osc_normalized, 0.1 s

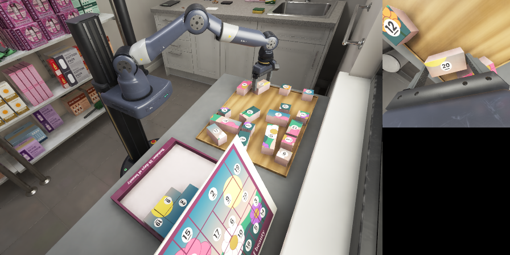R 582 388 44, 0 0 -100, -36 -93 0, 94. Base. Camera 843 -542 653, -46 55 -69, 82 56 -10

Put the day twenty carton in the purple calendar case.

[0.000, 0.000, 0.000, 0.000, 0.000, 0.000, -0.45, 0.000, 0.000, 0.000]
